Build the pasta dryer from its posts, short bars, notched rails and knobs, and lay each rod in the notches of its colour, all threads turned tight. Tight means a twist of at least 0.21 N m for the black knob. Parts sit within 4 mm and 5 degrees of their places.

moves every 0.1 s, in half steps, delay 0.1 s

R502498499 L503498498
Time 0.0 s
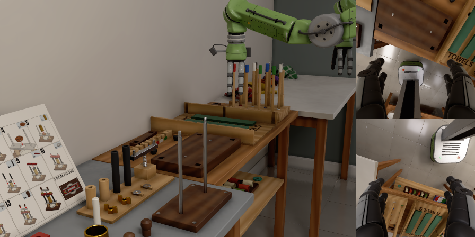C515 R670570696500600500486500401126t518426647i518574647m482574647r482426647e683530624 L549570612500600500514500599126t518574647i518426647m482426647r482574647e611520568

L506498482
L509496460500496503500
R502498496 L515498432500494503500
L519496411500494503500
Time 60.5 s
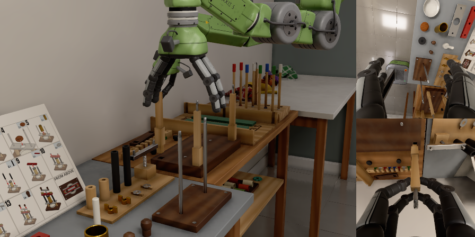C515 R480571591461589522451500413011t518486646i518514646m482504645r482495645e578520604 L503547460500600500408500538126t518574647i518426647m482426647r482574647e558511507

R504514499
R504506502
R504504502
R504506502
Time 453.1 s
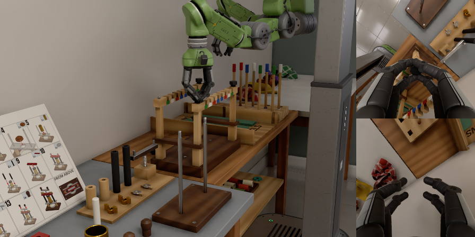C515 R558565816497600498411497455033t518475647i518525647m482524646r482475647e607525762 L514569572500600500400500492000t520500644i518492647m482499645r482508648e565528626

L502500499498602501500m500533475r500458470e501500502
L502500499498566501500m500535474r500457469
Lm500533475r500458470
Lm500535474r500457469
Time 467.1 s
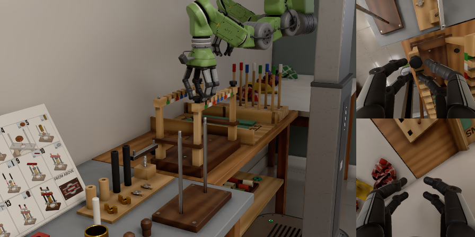C515 R558565816497600498411497455033t518475646i518525647m482524646r482475647e607525762 L517569575500600500431500573038t519527646i518474646m482484647r482515647e568528629

Lt499498500i500502500m500494500
Lt500496500i500503500
Lt500497500
hold
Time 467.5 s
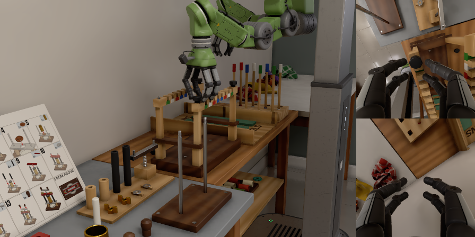C515 R558565816497600498411497455033t518475646i518525647m482524646r482475647e607525762 L517569575500600500431500573035t519526646i518474646m482476646r482524647e568528629

hold
L503480500e499494498
L502464499e496488495
L494466489498496504500e491494489
L487478480498490507500r500499500
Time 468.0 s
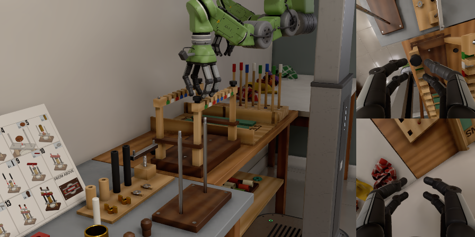C515 R558565816497600498411497455033t518475646i518525647m482524646r482475647e607525762 L517566575500600500431500573034t519525646i518475646m482476646r482524647e568527628

L474484467497484510500t500497499i500505499m500505499r500494498
L461486457498478514500t500499500i500501500m500501500r500499500
Re500498500 L446490454498474514500t500498499i500503499m500504499r500496499e467506462
L432492462498470514500t500501501i500499501m500499501r500502501
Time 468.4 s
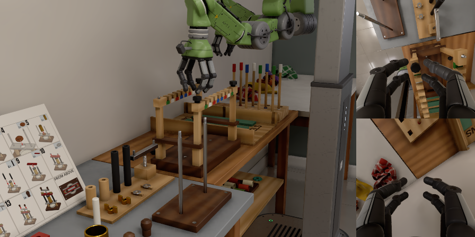C515 R558565816497600498411496455033t518475646i518525647m482524646r482475647e607525762 L512562569493600498424496565030t519523646i518478646m482478646r482521646e564528623

L422500488499470511500t500500501
L420508515501472507500i500499501
L434506549502478499500
L456498576504484492500
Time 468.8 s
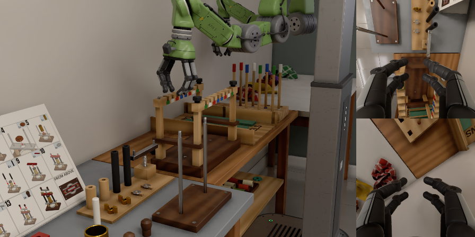C515 R558565816497600498411497455033t518475647i518525647m482524646r482475647e607525761 L495562565487599496413491548031t519523647i518477647m482477647r482522647e555529617

Re500502500 L475494584504494489500e489476534
L487494580506504488500t500499500i500501500
L493496562504506489500
L496500544504506489500
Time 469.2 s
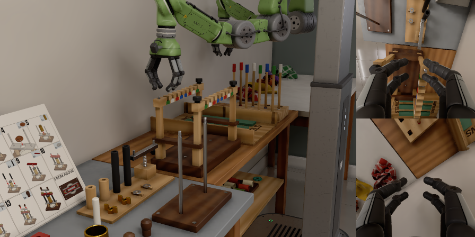C515 R558564816497600498411497455033t518475647i518525647m482524646r482475647e607525761 L488562582495600498410496543030t519523647i518477647m482477647r482523647e551525623

L497500522
hold
L503500500
hold
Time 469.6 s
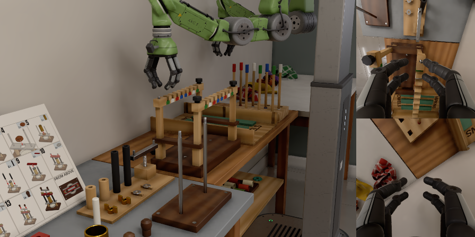C515 R558565816497600498411497455033t518475647i518525647m482524646r482475647e607525761 L487562588500600500411500545029t519522647i518477647m482477647r482523647e550523625

L501498502
Re498502501 L491502515497496500500e495498507
L477508529494490499500e490500513
L462514545492486499500e482506519
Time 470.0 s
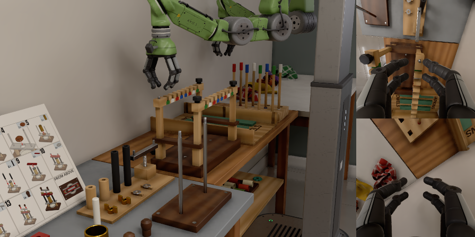C515 R558565816497600498411497455033t518475647i518525647m482524646r482475647e607525761 L486563589500600499410501543029t519522647i518477647m482477647r482523647e550523626

L452522556490480500500e477512526
L447532565490474500500
L448546569491470502500
L457562565492468503500
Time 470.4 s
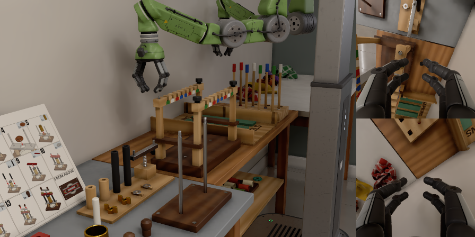C515 R558565816497600498411497455033t518475647i518525647m482524646r482475647e607525762 L475569602502600492404504528029t519522647i518477647m482477647r482523647e545526631

L472576558495468504500
L486586550498466504500
L495592542499464506500
L506596533505466506500
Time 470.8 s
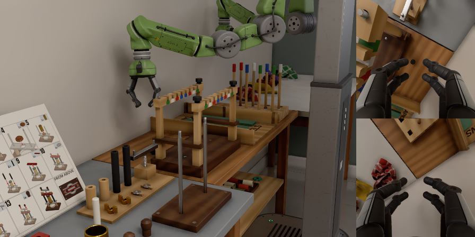C515 R558565816497600498411497455033t518475646i518525647m482524646r482475647e607525762 L470585613503599489400503504029t519522647i518478647m482477647r482523647e542535636

L517596528508468507500
L525596521509470505500
L526590517511472504500
L526576513511476504500
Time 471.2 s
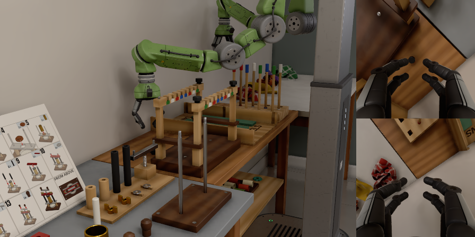C515 R558565816497600498411497455033t518475647i518525647m482524646r482475647e607525762 L473606619502600495402501481029t519522647i518478647m482477647r482523647e547546638

L522562511508482504500
L513548507505490503500
L507536502
L502520499
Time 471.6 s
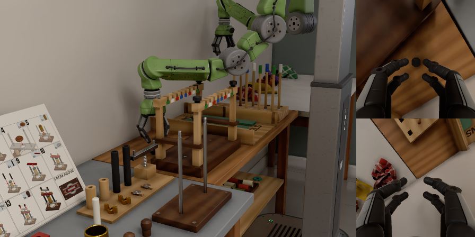C515 R558565816497600498411497455033t518475646i518525647m482524646r482475647e607525762 L476619621500600500405500470029t519522647i518478647m482477647r482523647e551551638

L502508499
hold
hold
hold
hold
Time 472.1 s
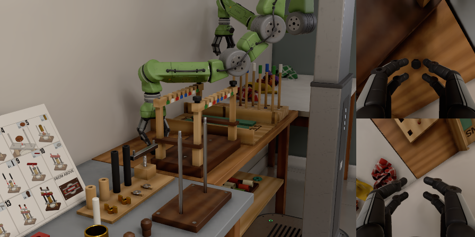C515 R558565816497600498411497455033t518475646i518525647m482524646r482475647e607525762 L476621621500600500405500470029t519522647i518478647m482477647r482523647e551552638

hold
L501510502500498500500t500497499i500503499m500504499r500497499
L500522503500496500500t500494498i500509497m500509497r500491497
L498528501t500499500i500501500m500502500r500499500
L498526501t500495499i500507498m500507498r500493498
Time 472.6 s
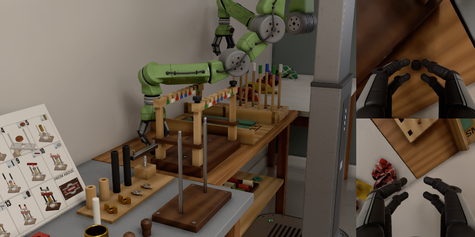C515 R558565816497600498411497455033t518475646i518525647m482524646r482475647e607525762 L476624622500600500405500468020t519518646i518482645m482483645r482518645e551552638

L501524502t500500501i500499501m500499501r500501501
L501520502t500497499i500504499m500504499r500496499
L503512500t500502501i500497502m500497502r500502502
hold
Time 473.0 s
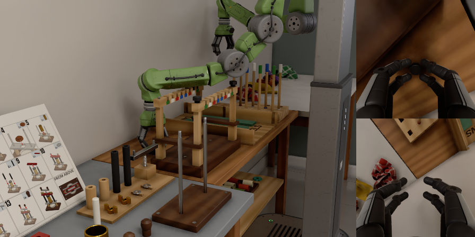C515 R558565816497600498411497455033t518475646i518525647m482524646r482475647e607525762 L475629622500600500405500468017t519517646i518484645m482485645r482516645e550553638

Lm500497501
Lt500498500i500502500m500503500r500498500
Lt500495500i500505500m500506500r500495500
Li500505500r500495500
Lt500495500i500505500m500505500r500495500
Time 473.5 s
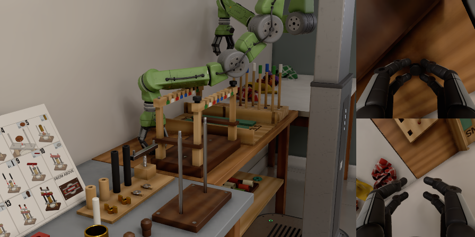C515 R558565816497600498411497455033t518475646i518525647m482524646r482475647e607525762 L475629622500600500405500468017t519516646i518484647m482485647r482516647e550553638

Lt500499500i500502499m500502499r500498499
Lt500494498i500509497m500509497r500491497
Lt500498500i500502500m500501500r500498500
Lt500496499i500505498m500506498r500495498
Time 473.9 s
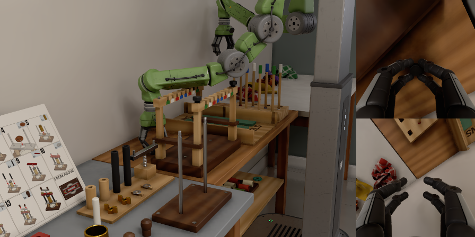C515 R558565816497600498411497455033t518475646i518525647m482524646r482475647e607525762 L475629622500600500405500468006t519511646i518489646m482490646r482511646e550553638

Lt500491496i500512494m500513494r500488494
Lt500488495i500517492m500517492r500483492
Lt500492496i500512495m500512494r500487494
Lt500494498i500509497m500510496r500490496
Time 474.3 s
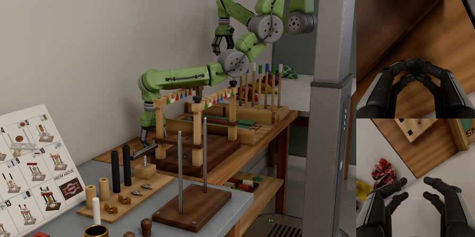C515 R558565816497600498411497455033t518475647i518525647m482524646r482475647e607525762 L475629622500600500405500468000t519507645i518494644m482495644r482507644e550553638

Lt499496498i500507498m500507497r500492497
Lt499497499i500505498m500506498r500493498
Lt499498499i500503499m500503499r500495499
Lt500499499i500501499m500502499r500497499
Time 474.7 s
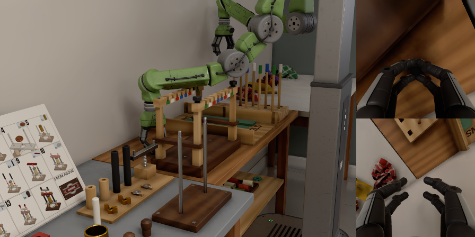C515 R558565816497600498411497455033t518475647i518525647m482524646r482475647e607525762 L475629622500600500405500468000t519507645i518494645m482494645r482507645e550553638

Lt500499500i500501500m500501499r500498499
L502496499t500500501i500499501m500499500r500499500
L502478499r500500501
L502458499500498500500t500501500r500501500
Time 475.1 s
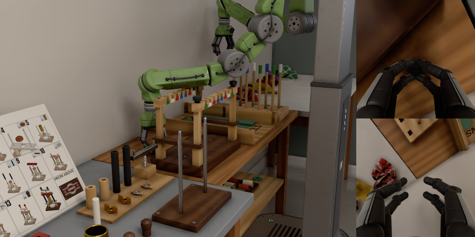C515 R558565816497600498411497455033t518475646i518525647m482524646r482475647e607525762 L475629622500600500405500468000t519508646i518493645m482493645r482507645e550553638

L498448504500494500500i500499500m500499500
L492448506499488498500r500501500
L486444511496480498500
L480438513495472497500m500499501
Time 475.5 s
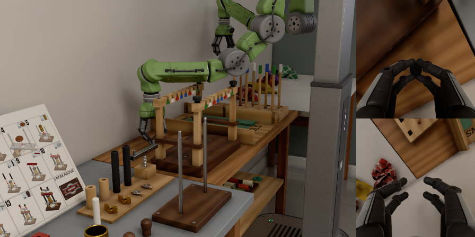C515 R558565816497600498411497455033t518475646i518525647m482524646r482475647e607525762 L475620622500600500407500464000t519508646i518492646m482492645r482508646e550551639

L479434512495466497500
L479434509495462497500i500501500m500501500r500499500
L482436506494462499500m500501500
L482438504494462499500
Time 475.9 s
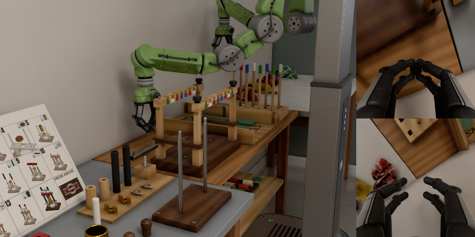C515 R558565816497600498411497455033t518475646i518525647m482524646r482475647e607525762 L471608624502600496416500446001t519508646i518492646m482491646r482509646e545547639

L483440501496462501500i500499500
L485442497497462500500m500499500r500500499
L488446494497464500500r500500499
L489448493496462501500r500501500
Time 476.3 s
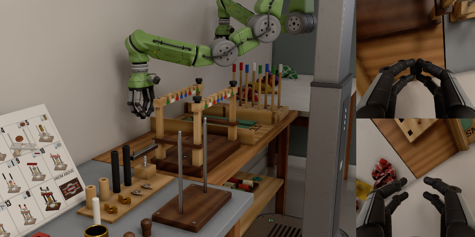C515 R558565816497600498411497455033t518475647i518525647m482524646r482475647e607525762 L466594625504600493437497423001t519509646i518492646m482492646r482508646e540542640

L491450489497462502500i500501500m500501500r500499500
L494450487497462502500t499499500i500502500m500503499r500498500
L498452484497462502500i500503499r500497499
L499454483498464504500i500502499m500502499
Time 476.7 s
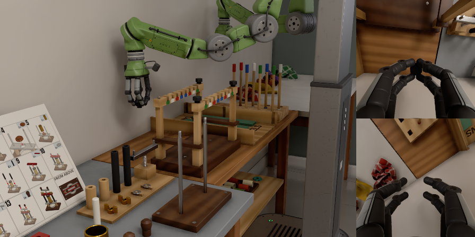C515 R558565816497600498411497455033t518475647i518525647m482524646r482475647e607525762 L464583623504600492460494408001t519509646i518492646m482492646r482509646e536538639

L501454479500464503500i500501500m500501500r500499500
L504458476500462503500
L507460474500462503500t500501500i500499500m500499500
L513464472500462503500r500499500
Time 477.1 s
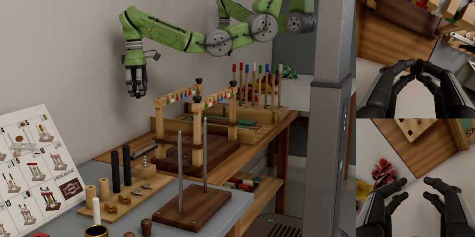C515 R558565816497600498411497455033t518475646i518525647m482524646r482475647e607525762 L464574618504600492487492401000t518508646i518492646m482492646r482508646e534533637

L518468471500464503500r500501500
L521472468500464503500
L522474467500462503500
L525476465500462503500t500499500i500501500m500501500r500499500
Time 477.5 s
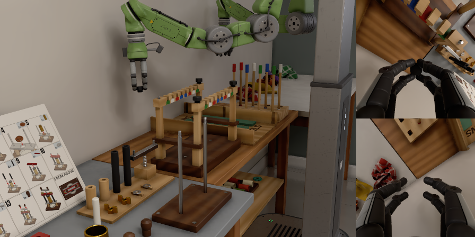C515 R558565816497600498411497455033t518475646i518525647m482524646r482475647e607525762 L466567612504600493515492401002t519509646i518492646m482491646r482509646e535530634

L525480465500462503500i500502500m500502500r500498500
L527484463501462504500m500502499r500497499
L530488464502464503500i500501500r500498500
L531488462502464503500m500501500r500499500
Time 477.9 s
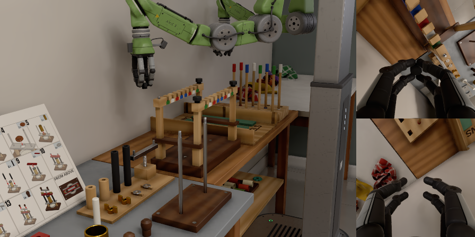C515 R558565816497600498411497455033t518475646i518525647m482524646r482475647e607525762 L471563605503600494542493409001t519509646i518492646m482492646r482508646e538528631

L531490462502462503500m500500501
L533494461502462503500i500499500m500499500r500500499
L533494461502462503500
L533496461502464503500
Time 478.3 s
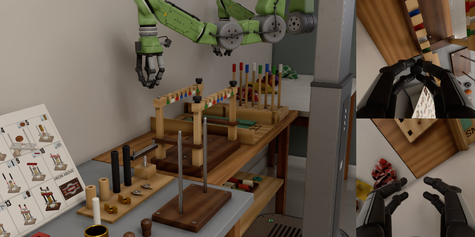C515 R558565816497600498411497455033t518475646i518525647m482524646r482475647e607525762 L477562597502600497565497424001t519509646i518492646m482492646r482508646e542527627

L530496464501468502500t500501500
L528500470503474500500r500501500
L518508484503484500500t500499500i500501500m500502500r500500501
L508518494
